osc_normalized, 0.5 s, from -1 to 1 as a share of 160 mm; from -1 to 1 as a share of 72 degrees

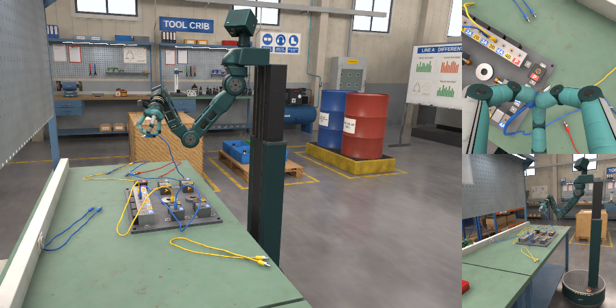R 519 72 1104, 39 28 -88, 7 -96 -27, 6, tips 0 -14 137, 4 2 131, -13 8 138. Base. Camera 682 1664 1414, -33 -91 -24, -94 33 2

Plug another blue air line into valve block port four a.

[-0.089, 0.677, 0.352, 0.108, 0.213, -0.111, 1.00, 0.000, 0.000, 0.000, 0.000, 0.000, 0.000, 0.000, 0.000, 0.000, 0.000, 0.000, 0.000]
